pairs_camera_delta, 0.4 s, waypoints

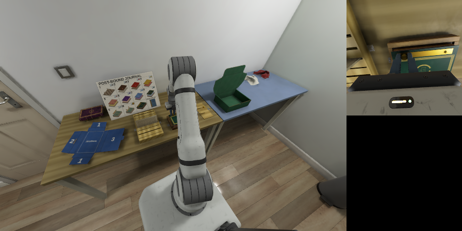R -5 -16 954, 0 69 72, 93 -26 25, 16. Base. Camera 758, 0 -69 -72

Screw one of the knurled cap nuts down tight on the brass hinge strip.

position x=+0 y=+0 z=+0 rotation rx=+0.0 ry=-0.1 rz=-0.1 grip=+15 | base forward=+0 left=+0 turn_left=+0.0
